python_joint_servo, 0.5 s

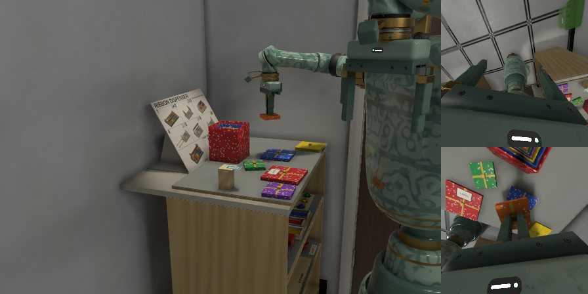R joints 102 99 -86 110 133 -121 46, 333 -528 206, 0 0 -100, 10 -99 0, 12. L joints 143 72 -104 110 -126 146 -168, 379 379 368, 1 0 -100, 50 -86 0, 110. Torso joints 316. Base. Camera 700 948 502, -11 -95 -28, -99 12 -3
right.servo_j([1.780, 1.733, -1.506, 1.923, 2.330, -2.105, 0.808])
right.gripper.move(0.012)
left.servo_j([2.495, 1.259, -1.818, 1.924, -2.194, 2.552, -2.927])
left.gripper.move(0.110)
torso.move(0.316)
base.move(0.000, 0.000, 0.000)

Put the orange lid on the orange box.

right.servo_j([1.774, 1.519, -1.453, 1.649, 2.350, -2.182, 0.413])
right.gripper.move(0.000)
